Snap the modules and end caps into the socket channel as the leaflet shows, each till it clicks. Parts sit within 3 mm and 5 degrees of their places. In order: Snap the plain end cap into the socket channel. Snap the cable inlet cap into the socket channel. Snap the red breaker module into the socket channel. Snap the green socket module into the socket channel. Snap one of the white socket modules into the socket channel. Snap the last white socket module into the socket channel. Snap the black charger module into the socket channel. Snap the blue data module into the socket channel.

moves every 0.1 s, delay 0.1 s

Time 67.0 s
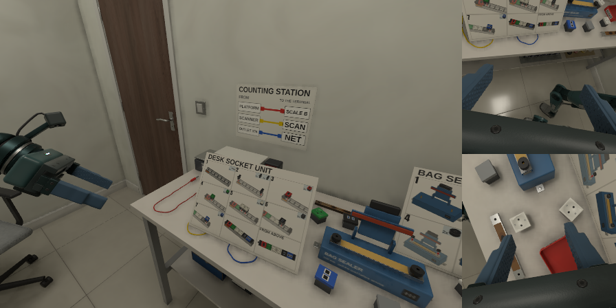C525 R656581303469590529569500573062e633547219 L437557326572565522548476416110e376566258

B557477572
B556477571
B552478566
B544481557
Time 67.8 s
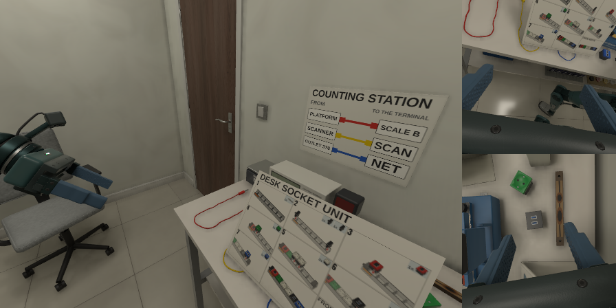C525 R656581302469591528569501573062e634547223 L437557326572565522548475416110e376566257

hold
hold
hold
hold
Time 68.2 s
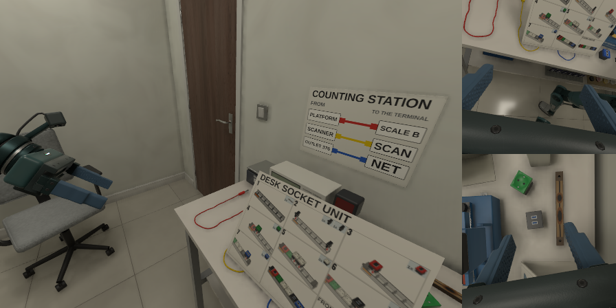C525 R656581302469591529569500573062e635547224 L437557326572565522548476416110e376566258

hold
hold
R498506504500497501500
R495513509501494501500
R491523516502490502500
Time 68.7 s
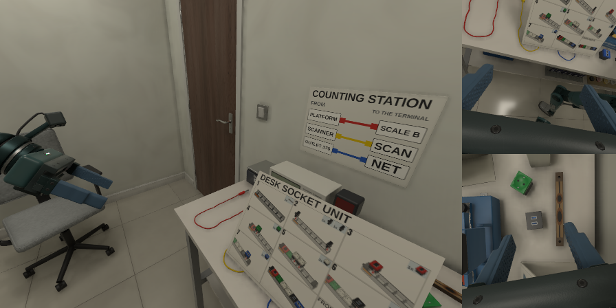C525 R656581303468590529568500574062e635547225 L437557326572565522548476416110e376566258

R487530521503487503500
R484536525503484504500
R481539525503483505500
R479539524502482505500
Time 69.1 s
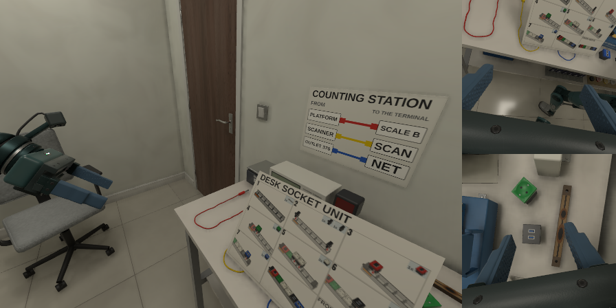C525 R651593311460588525553500585062e635547233 L437557326572565522548476416110e376566258

R477536521502482506500
R475533516502483506500
R474530510502483507500
R472525504502483507500
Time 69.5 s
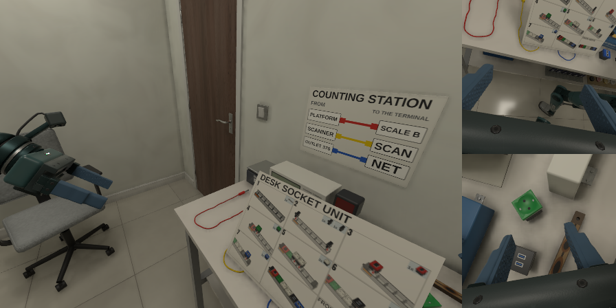C525 R641608320447583516530501595062e634548247 L437557326572565522548476416110e376566258

R471521499502483508500
R472517496501485508500
R477514496500487507500
R484510498500491505500
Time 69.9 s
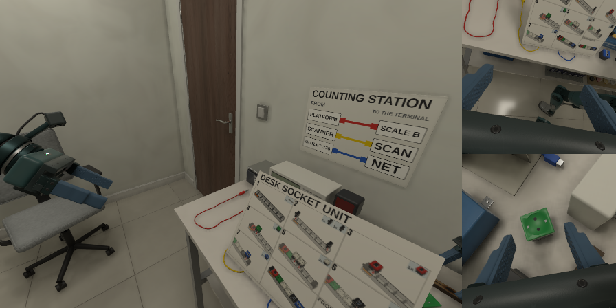C525 R630618321436577504506500600062e633551255 L437557326572565522548476416110e376566258

R490507499500494503500
R495503499
hold
R500500500500500500500
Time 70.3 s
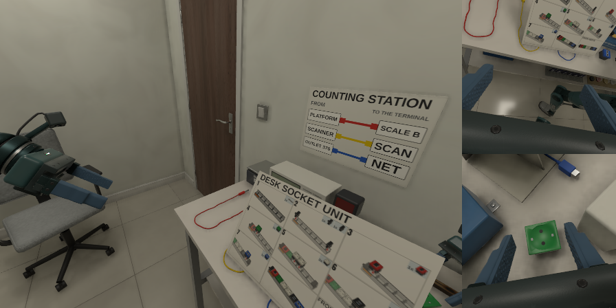C525 R625621320432573497496500600062e631552259 L437557326572565522548476416110e376566258

hold
R499501500
R497506500
R495512500
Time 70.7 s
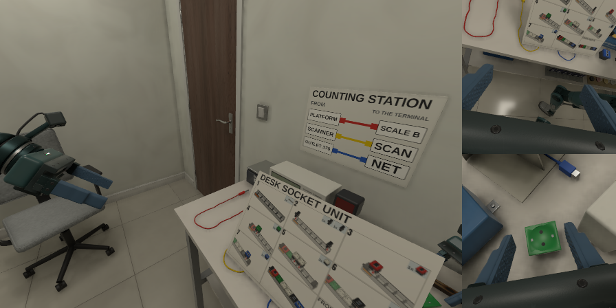C525 R624621320432573497496500600062e631552259 L437557326572565522548476416110e376566258

R493516500
R493517500
R496516500
R499512500
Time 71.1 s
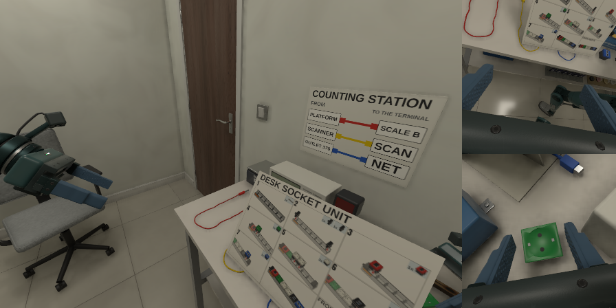C525 R622628320432573497496500600062e631554260 L437557326572565522548476416110e376566258

R500507500
hold
hold
R500499500500500500494
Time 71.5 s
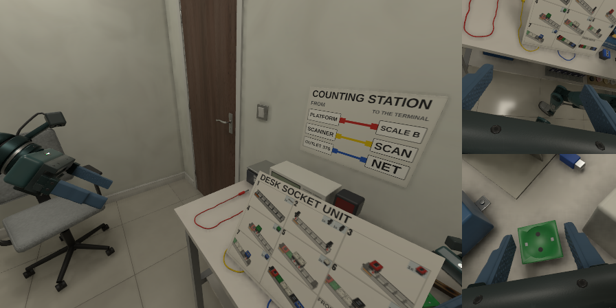C525 R621630320432573497496500600062e630555262 L437557326572565522548476416110e376566258

R500500500
R500500500500500500494
hold
R500500500500500500494
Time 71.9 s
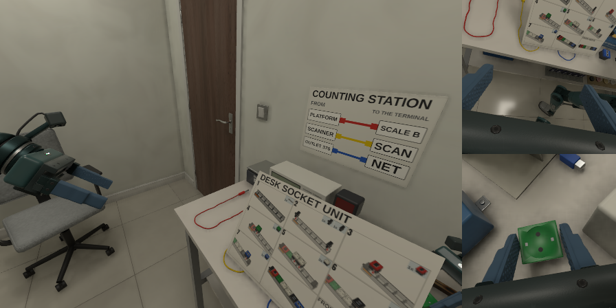C525 R621630320432573497496500600051e630555262 L437557326572565522548476416110e376566258

hold
R500500500500500500494
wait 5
R500500499
hold
hold
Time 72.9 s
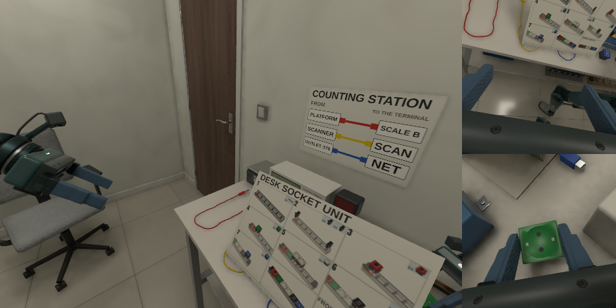C525 R621630320432573497496500600048e630555262 L437557326572565522548476416110e376566258

hold
R503494500500499500500
R506485500500498499500
R509474502500497498500
R510465505500496497500
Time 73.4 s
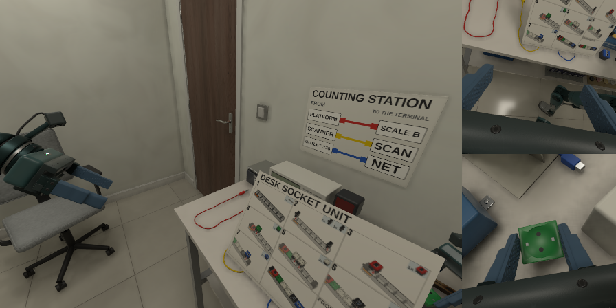C525 R623626320433574496495500600048e631554261 L437557326572565522548476416110e376566258

R508458510500497495500
R506454513501497493500e502486498
R503453517501498491500e501487501
R500455520501499491500e499489506
